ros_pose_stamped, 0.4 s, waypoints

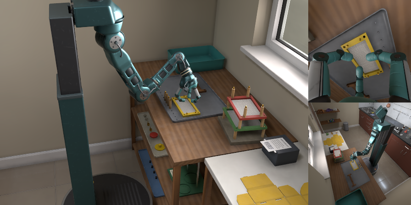R 486 62 79, 4 0 -100, -56 83 -2, 36, tips 0 -27 137, 22 13 137, -22 13 137. Base. Camera -92 -1473 1056, 21 83 -52, 97 -24 0
pose: {position: {x: 0.4856, y: 0.0618, z: 0.0790}, orientation: {x: -0.292, y: 0.956, z: -0.007, w: 0.019}}
gripper: {position: 0.0356}
thumb: {thumb_x: 0.0000, thumb_y: -0.0267, thumb_z: 0.1366}
index: {index_x: 0.0224, index_y: 0.0130, index_z: 0.1365}
middle: {middle_x: -0.0223, middle_y: 0.0129, middle_z: 0.1365}
base: {forward: 0.0000, left: 0.0000, turn_left: 0.000}

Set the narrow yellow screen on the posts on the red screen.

pose: {position: {x: 0.4587, y: 0.0806, z: 0.0292}, orientation: {x: -0.276, y: 0.961, z: -0.004, w: 0.019}}
thumb: {thumb_x: 0.0000, thumb_y: -0.0266, thumb_z: 0.1366}
index: {index_x: 0.0219, index_y: 0.0127, index_z: 0.1363}
middle: {middle_x: -0.0223, middle_y: 0.0127, middle_z: 0.1366}
base: {forward: -0.0001, left: 0.0000, turn_left: 0.000}
